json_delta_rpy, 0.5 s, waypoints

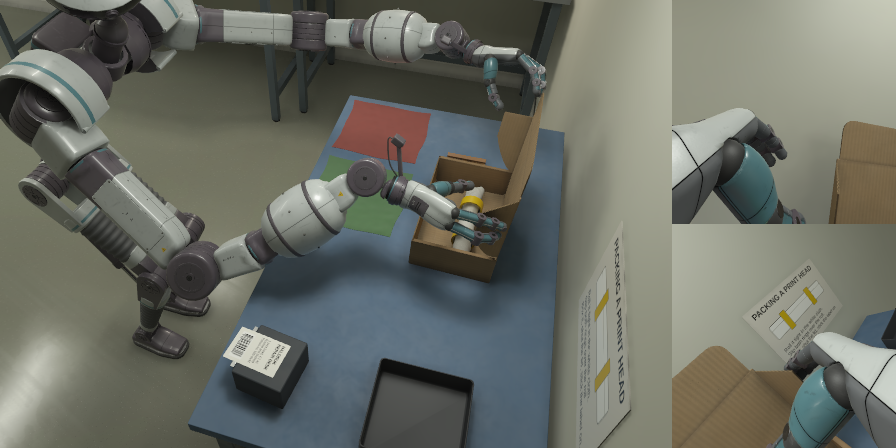R 1042 -107 1072, 80 52 -29, 55 -83 1, 118, tips 21 -11 152, 30 127 154, 5 127 155. L 1078 290 1096, 47 -72 -52, -84 -17 -52, 75, tips 21 -10 153, 30 -106 155, 6 -106 154. Base. Camera 998 -1006 1939, -20 65 -74, 96 29 0

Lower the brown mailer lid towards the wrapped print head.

{"right": {"position": {"x": 3.1, "y": -3.2, "z": 4.0}, "rotation": {"roll": 0.1, "pitch": -0.4, "yaw": -0.4}, "thumb": {"thumb_x": 0.1, "thumb_y": 0.6, "thumb_z": 0.0}, "middle": {"middle_x": 0.1, "middle_y": -1.0, "middle_z": -0.8}}, "left": {"position": {"x": 32.3, "y": -37.2, "z": 0.0}, "rotation": {"roll": 11.2, "pitch": -3.2, "yaw": -12.0}, "thumb": {"thumb_x": 0.0, "thumb_y": -0.3, "thumb_z": -0.2}, "index": {"index_x": 0.0, "index_y": -0.3, "index_z": 0.0}, "middle": {"middle_x": 0.0, "middle_y": -0.3, "middle_z": -0.1}}, "base": {"forward": 0.2, "left": 0.5, "turn_left": 0.0}}
